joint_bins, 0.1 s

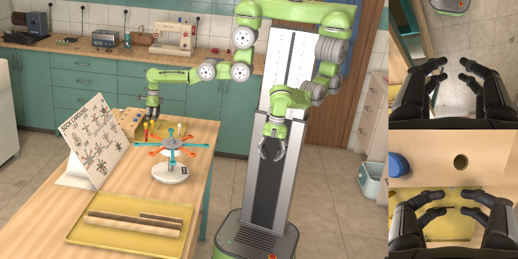R joints 83 -2 72 12 30 -98 110, 134 -655 894, 0 1 -100, -96 -29 0, 26, tips 19 -21 130, 18 21 130, -18 21 131, -18 -21 130. L joints -15 -17 90 35 53 -138 -17, 491 86 1052, -1 0 -100, -10 100 0, 22, tips 18 19 147, 18 -19 147, -18 -19 146, -18 19 146. Torso joints 834. Base. Camera 1916 343 1809, -83 -35 -43, -41 91 7

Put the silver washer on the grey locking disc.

128 130 123 128 126 132 126 52 128 128 128 128 128 128 128 128 128 128 128 128 128 128 128 128 128 128 128 45 128 128 128 128 128 128 128 128 128 128 128 128 128 128 128 128
